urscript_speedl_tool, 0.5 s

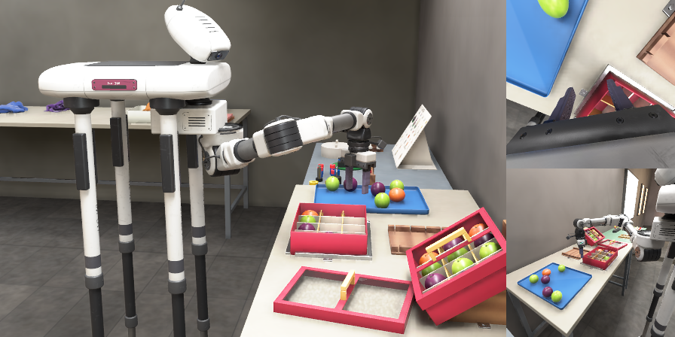R 324 520 1863, 0 100 0, 58 0 -81, 59. Base. Camera 1481, 0 24 97, 100 1 0

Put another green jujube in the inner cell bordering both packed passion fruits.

speedl(in_tool([0.228, -0.046, 0.005, 0.00, 0.00, 0.00]), a=5)
rq_move(117)
set_base([0.000, 0.000, 0.000])
